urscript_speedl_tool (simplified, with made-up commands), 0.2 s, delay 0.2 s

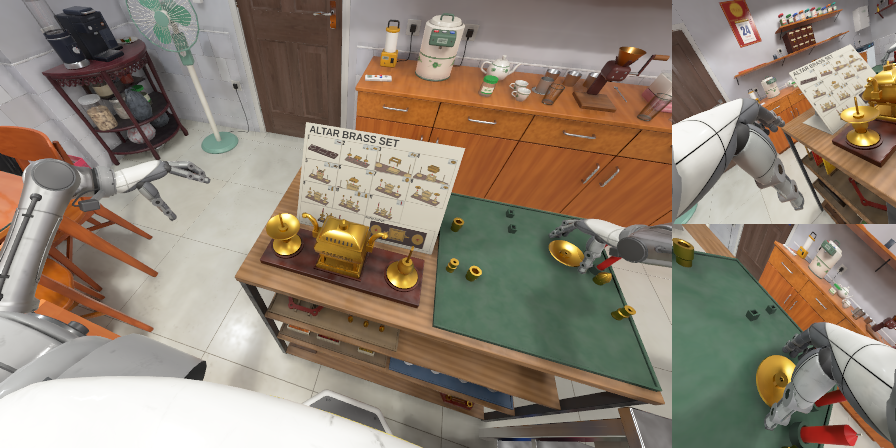R 647 619 407, 0 100 1, -5 -1 100, 99, tips 9 -7 134, 25 109 136, 7 109 135, -11 109 131. L -374 475 474, 44 89 12, -55 37 -75, 104, tips 9 10 133, 25 -112 135, 6 -113 135, -11 -113 131. Base. Camera 653, 0 78 63, 100 0 0

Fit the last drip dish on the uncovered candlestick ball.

right: speedl(in_tool([-0.005, -0.002, 0.008, 0.01, -0.03, 0.04]), a=5)
right: rq_move(11)
right: set_thumb([0.000, 0.000, 0.000])
right: set_index([0.000, 0.000, 0.000])
right: set_middle([0.000, 0.000, 0.000])
right: set_ring([0.000, 0.000, 0.000])
left: speedl(in_tool([0.000, 0.000, 0.000, 0.00, 0.00, 0.00]), a=5)
left: rq_move(0)
left: set_thumb([0.000, 0.000, 0.000])
left: set_index([0.000, 0.000, 0.000])
left: set_middle([0.000, 0.000, 0.000])
left: set_ring([0.000, 0.000, 0.000])
set_base([0.000, 0.000, 0.00])
